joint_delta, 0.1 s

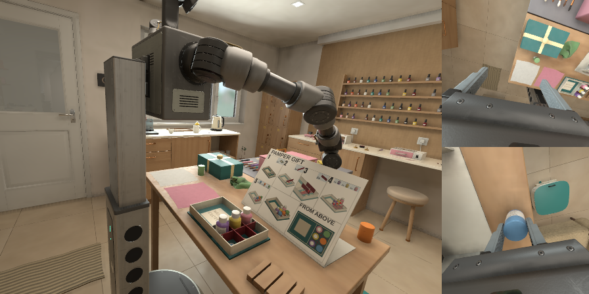R joints 76 31 -124 50 -49 15 31, 591 -430 56, 0 0 -100, 100 -6 0, 44. L joints -19 138 24 112 -67 40 139, 429 428 528, 0 0 -100, 0 -100 0, 110. Torso joints 914. Base. Camera -277 -771 466, 61 76 -22, 79 -61 8

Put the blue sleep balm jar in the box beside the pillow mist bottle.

R530520508547476484507492 L501499500501500500500500 B500500500
